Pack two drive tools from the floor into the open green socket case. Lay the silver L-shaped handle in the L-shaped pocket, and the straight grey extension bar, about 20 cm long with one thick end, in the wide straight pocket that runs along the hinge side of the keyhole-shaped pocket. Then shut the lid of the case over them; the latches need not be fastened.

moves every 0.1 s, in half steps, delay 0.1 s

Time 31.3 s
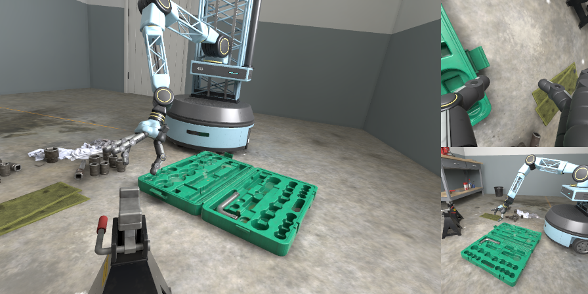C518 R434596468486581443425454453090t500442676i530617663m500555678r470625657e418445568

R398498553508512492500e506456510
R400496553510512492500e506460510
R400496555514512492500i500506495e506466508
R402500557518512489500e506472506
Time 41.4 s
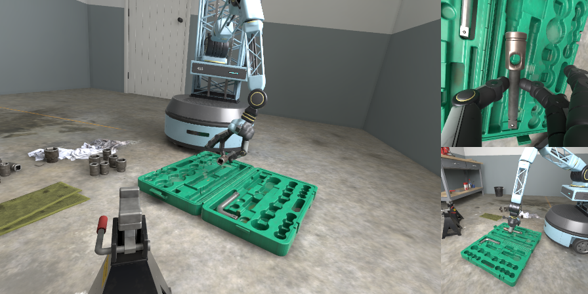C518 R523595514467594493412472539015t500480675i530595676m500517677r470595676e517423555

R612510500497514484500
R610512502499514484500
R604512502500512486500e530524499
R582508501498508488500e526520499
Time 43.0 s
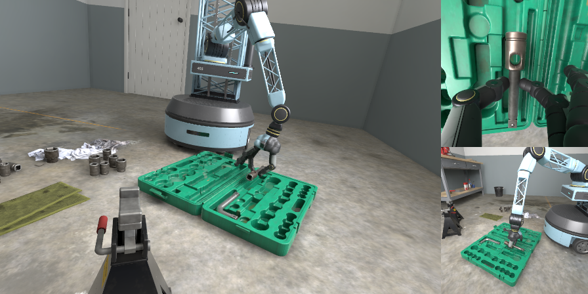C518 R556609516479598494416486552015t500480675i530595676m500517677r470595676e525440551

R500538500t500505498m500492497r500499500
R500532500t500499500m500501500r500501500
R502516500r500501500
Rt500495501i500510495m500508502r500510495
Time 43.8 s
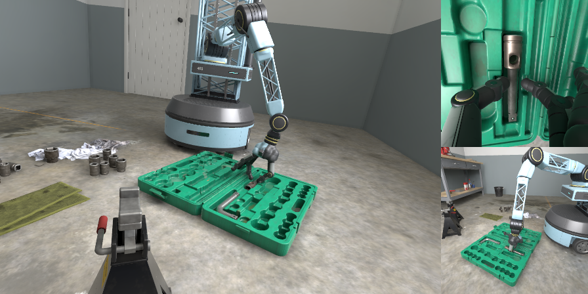C518 R556619516480598493416486552020t500479674i530610668m500523678r470610668e526448549

Rt500491502
Rt500490502
R502498498t500489502i500501500m500501500
R504482498t500487503i500506496m500502500r500505496
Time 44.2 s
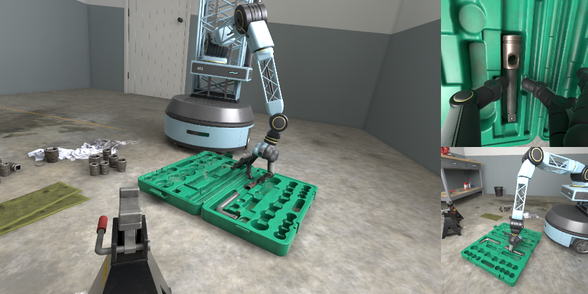C518 R556619516480598493416486552023t500477674i530612666m500523678r470613667e526448549

R504462498t500487503i500507495r500507494
R504434500t500484502i500509493m500505500r500509493
R496416500498500500500t500487500i500507494m500508500r500507494
R468416505494500502500t500493499i500505496m500511500r500505496e493412524
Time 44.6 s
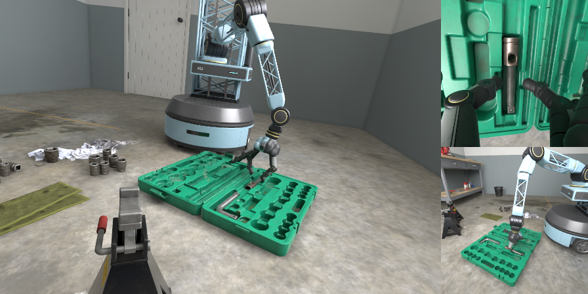C518 R557612516480598493416486552037t500466677i530619662m500525678r470619662e524442550

R436434512488500504500t500496499i500503497m500512500e501414530
R421462517486500504500t500495499m500512500r500504496e495436522
R415486517484500503500t500492500i500501499m500511500r500502498e499458516
R415500517482500503500t500490500m500511500e494476508
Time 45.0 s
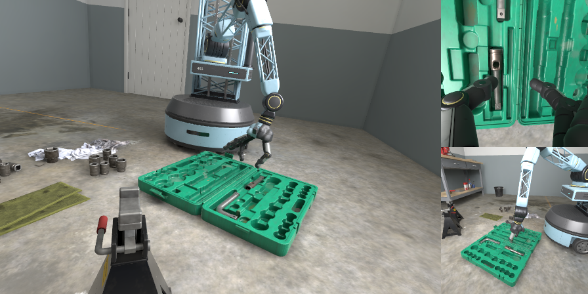C518 R544598518478596484416489553061t500457676i530624657m500540678r470623658e523426555

R417502517482498505500t500488500i500501500m500512500r500503497e496484506
R419500517484500505500
R419500517484500505500t500495500
R417500517482500505500
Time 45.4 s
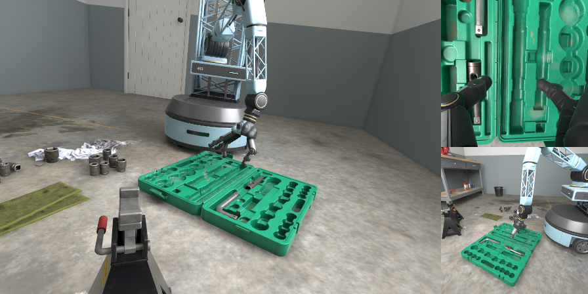C518 R527598522476593473416494554084t500445676i530625656m500553678r470622659e522422556

R413502517482498505500t500499500
R403502519480498505500
R393502522478500505500
R389502524476500503500
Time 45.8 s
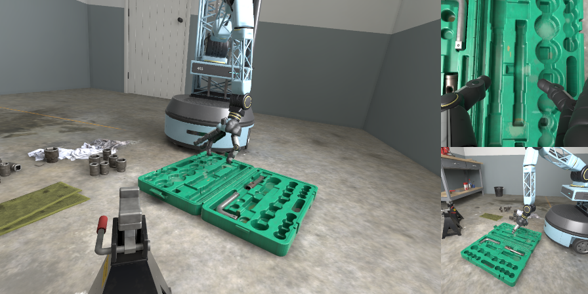C518 R508598525474588461415498553086t500444676i530625657m500553678r470622659e511422553

R391502524476498503500
R389502524476498505500
R389504524476498505500
R389502522476500505500
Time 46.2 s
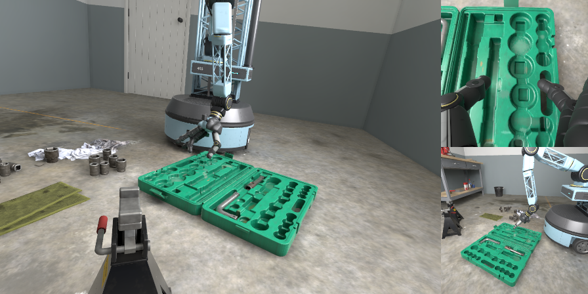C518 R485598530472580447415505552086t500444676i530625657m500554678r470622659e491429549

R395502522478500505500
R417502517482500505500
R442502512488500502500e462532497
R470500507
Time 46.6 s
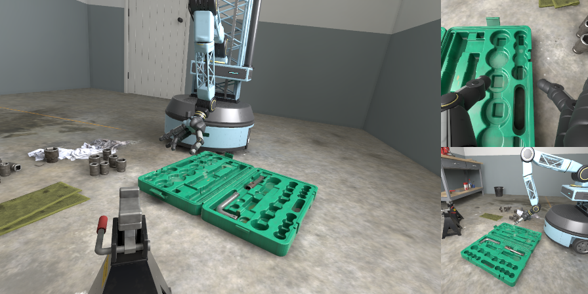C518 R466599533471572437415510551086t500444676i530625657m500554678r470622659e474437547

hold
hold
hold
R498518492
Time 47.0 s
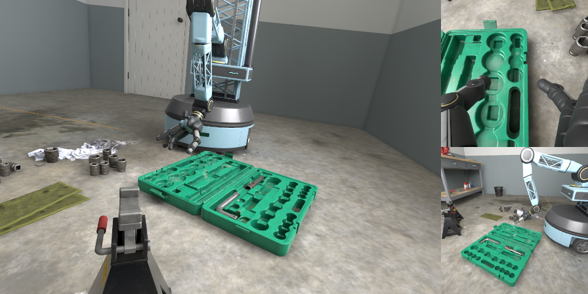C518 R464599534470571436415510551086t500444676i530625657m500554678r470622659e472439547

R493540484
R489564476
R487574476498502500500e497570484
R489574480
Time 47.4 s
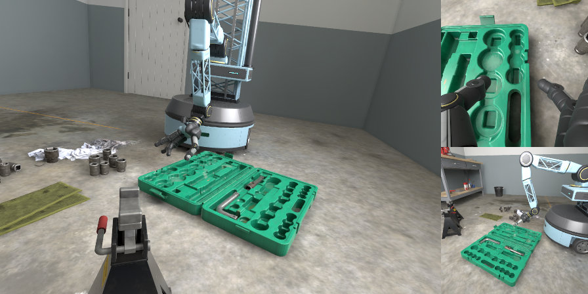C518 R462606531470571436415510551086t500444676i530625657m500554678r470622659e471446546

R496564490t500502500m500498500r500502498
R498552496t500505500m500495500
R500542500t500509500m500491500
R500524500t500511500m500489500r500503497
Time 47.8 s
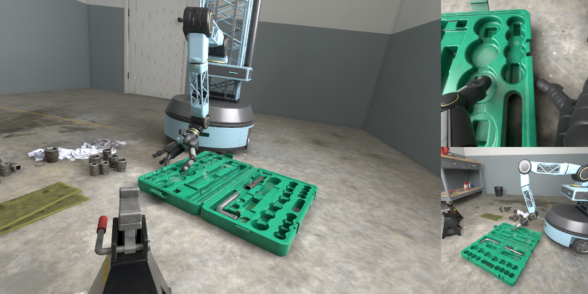C518 R461620528469570435415511552081t500447676i530625657m500551678r470621660e471460544

Rt500502500m500497500
Rt500508499i500498502m500489498r500501499
Rt500515498i500494505m500477496r500498502
Rt500522496i500491508m500469493r500494504
Ri500492507m500470493r500493506
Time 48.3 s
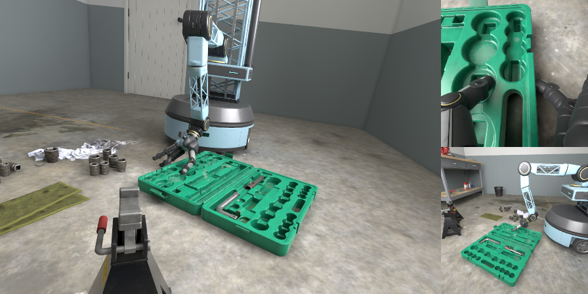C518 R461623528470570436415511552070t500451676i530623659m500544678r470620662e471463543

Rt500524495i500492506m500468492r500492506
Ri500492506r500492505
Ri500494504r500492505
Rr500492505
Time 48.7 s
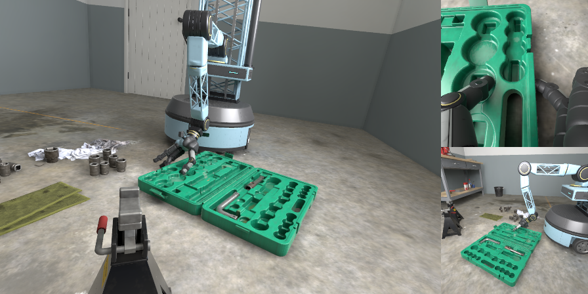C518 R461622528470570436415511552069t500451676i530610669m500543678r470614666e471463543

R500496502500500502500r500492505
R500482500504500506500
R500460500508500514500i500503498r500492505
R504430498513500524500r500492505e578424501
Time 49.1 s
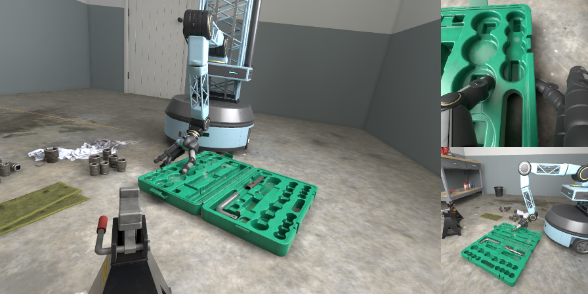C518 R461622528469571436415509552069t500451676i530604673m500543678r470607670e472461543

R510410494517502533500
R518398489519502537500
R524398485519500537500
R529400481519500537500
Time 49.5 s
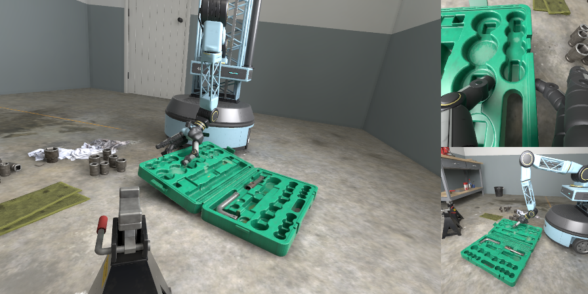C518 R462608527457570443415491552069t500451676i530604673m500543678r470600674e489444545

R535398479517502539500
R543402475517500539500
R547408472519500537500
R553414468519500537500e559456532
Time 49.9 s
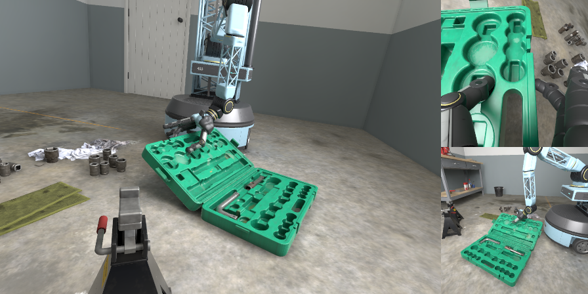C518 R468586524439563452422459547069t500451676i530604673m500543678r470599675e513427552

R557418466519500537500e523470519
R561424464519500537500e510486510
R565428462517500537500e512500504
R569436460517500537500e514516498
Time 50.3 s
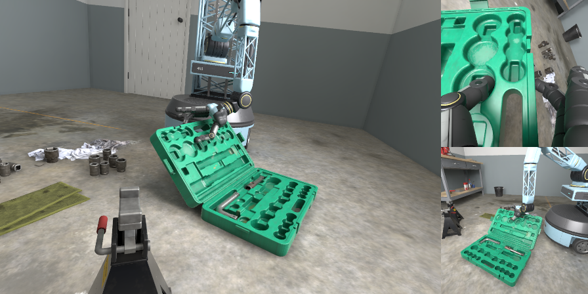C518 R479570517425552460435435539069t500450676i530604673m500543678r470599675e520419557

R573442458519498537500e514528492
R576450453519498537500e514542486
R580458451519498537500e517556481
R582468451519498537500e523570479
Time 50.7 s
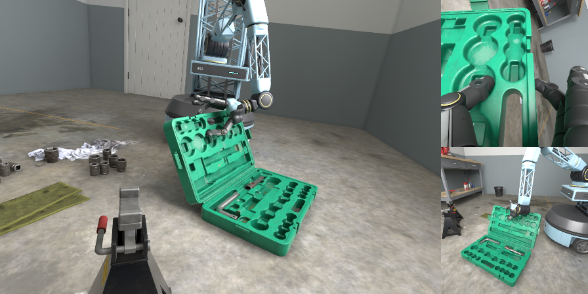C518 R491558510415539465451418529069t500450676i530604673m500543678r470599675e521423556

R586476449519498537500t500523496m500470492e519586475
R588488447519498535500t500521497m500472494e523600475
R590498445519498533500t500519497m500474494e525612477
R592504445511498524500t500516497m500473494e521604483
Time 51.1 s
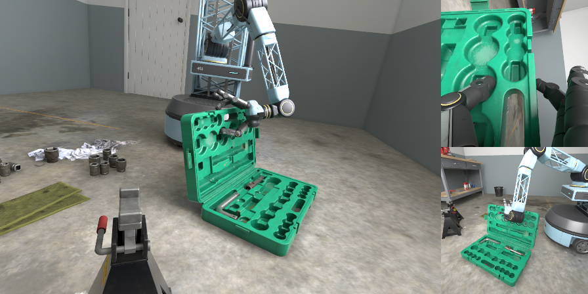C518 R508551499407521469473405516069t500452676i530604673m500545678r470599675e524438551

R590510447502498508500t500516497m500469493e512592486
R586508449492496488500t500513497m500464492e510554494
R580504451483496473500
R571500458477496465500t500509498m500460490
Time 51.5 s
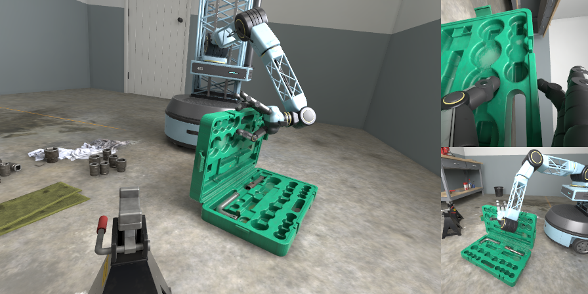C518 R525550489405512471485402509065t500461675i530604673m500549678r470599675e527455548

R563504462477496463500t500505499m500465491
R561508464477496463500m500468492
R565508462479498465500t500501500i500505497m500471493
R565498464485498474500t500495501i500509494m500480496r500507496e500518496
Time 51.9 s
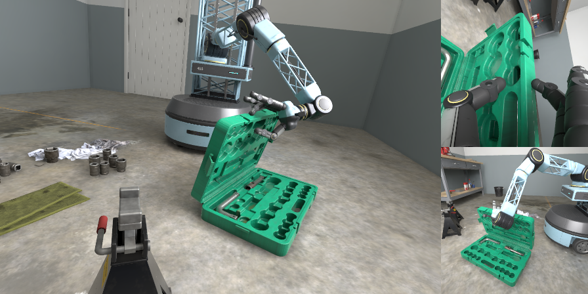C518 R541547479410529467462411524045t500473672i530604673m500541677r470599675e529452549

R563490470t500491503i500509494m500490499r500514492e504534496
R552496492489500482500t500484503i500512491m500508502r500522484e502512498
R545504517483500473500t500483502i500509493m500519503e490472502
R539510541481502463500t500482501m500519502r500511491e480448501
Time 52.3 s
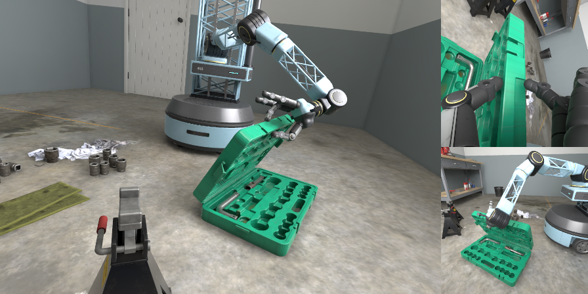C518 R554546473415538465451418530043t500464675i530614666m500530676r470612667e531457549

R540518555485506460500t500483500i500505496m500514500r500507495e478450501
R542518563489508460500t500486500i500505495e472462497
R540516561491508464500i500505495e464472495
R523510539495506476500i500505496m500502500e466498489
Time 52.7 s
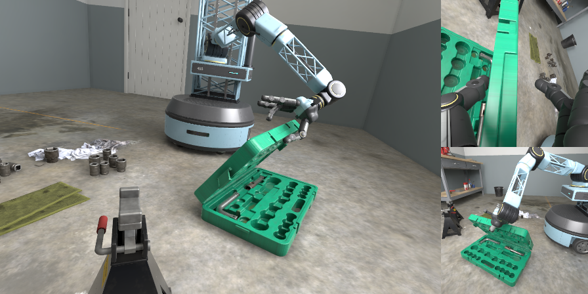C518 R563549484426555462433438541085t500442676i530621661m500550678r470625657e527447550

R511506518t500501500i500503497e468520487
Rt500504500i500505496e467534485
Rt500506500i500502498e469542485
Rt500508500e470540487
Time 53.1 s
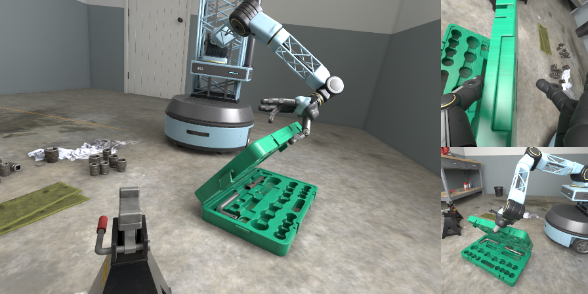C518 R567551489431562462428446544091t500437676i530623659m500551678r470624658e520449547

Rt500506500m500503500e472540489
R511506518496500492500t500504500m500505500
R532516549491504476500
R549520574489504466500
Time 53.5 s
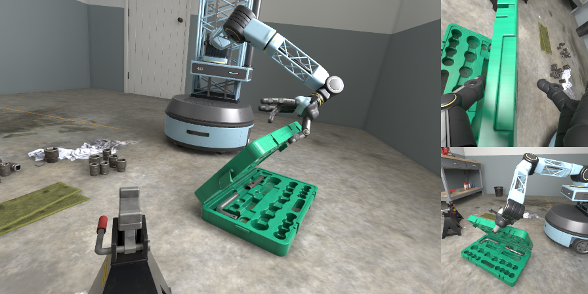C518 R567552490432563462427448544090t500441675i530625657m500553678r470624658e515457545

R555526586491504462500
R563528588489496470500
R565526586487486484500
R563524576484476501500
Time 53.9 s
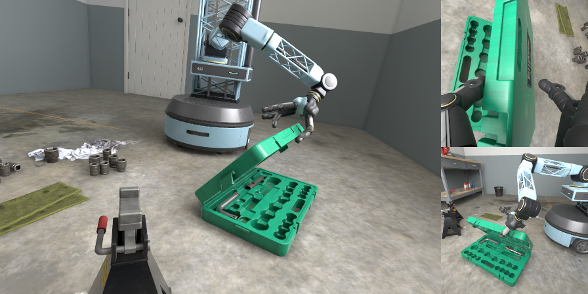C518 R578556506447574457418470549092t500441675i530625657m500556678r470624658e511456544

R554520564482472511500t500503501
R548518554483470517500e573508518
R544516547483468519500e573512520
R539516537483468521500e561526516
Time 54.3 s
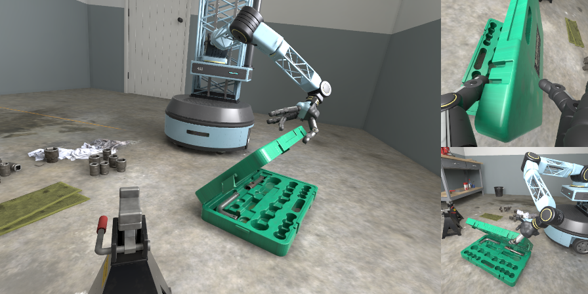C518 R590560519454565440412471537092t500441676i530625657m500556678r470624658e524456547

R533516527481468521500t500503500e540550509
R525518515483468521500e518564501
R518520505483466521500e502566498
R514518498483466521500e492560496
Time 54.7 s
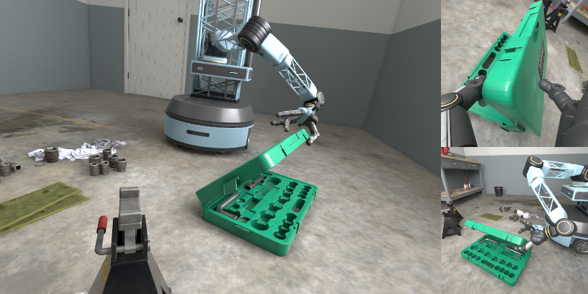C518 R597564524460551424410462522091t500442676i530625657m500556678r470624658e533465549

R510520496483466521500e494552496
R510516494483468521500e498540500
R512522494483468521500e490548498
R514520490485468523500e494536500
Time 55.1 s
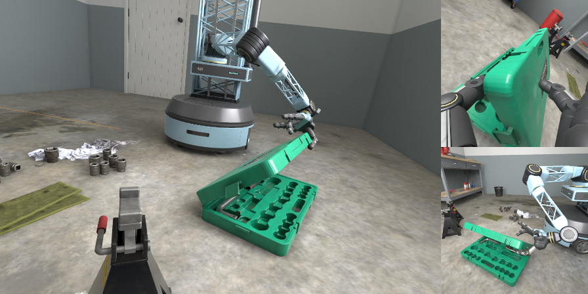C518 R601568524473537411413451506091t500441676i530625657m500556678r470624658e532476549

R518530485487466524500e494534500
R519532481489466526500e500524502
R519536479491468526500e494524500
R521536477493468526500e494520500
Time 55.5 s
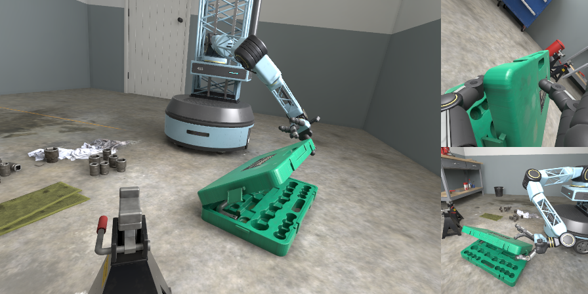C518 R605573521488526404422438492092t500441676i530625657m500556678r470624658e531483549

R523544477495468526500e488522498
R525552475499468528500t500503499e494520500
R529562473503470530500e492522500
R529570473507472532500t500504499e488528500
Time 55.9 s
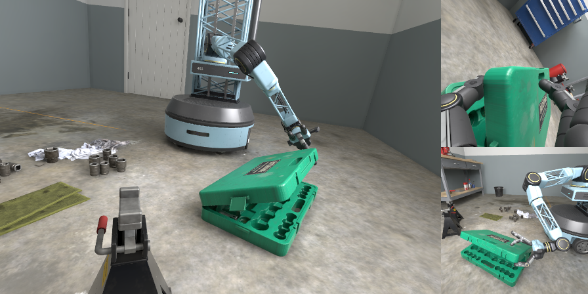C518 R611581517505522403437425480093t500440676i530625657m500556678r470624658e531487550

R527574473509474532500t500505500e494524502
R523564477513480532500t500506500e494512500
R519548479519488533500t500507501e490512498
R518532489519494529500e490510498
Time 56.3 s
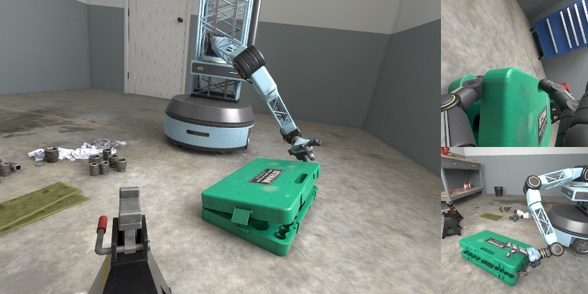C518 R618596513515530406459415467094t500439675i530625657m500556678r470624658e531493551

R518520501513498522500t500508501e496516502
R518514511506498512500t500508501e504520506
R517512521e496530506
R517508525e488540506
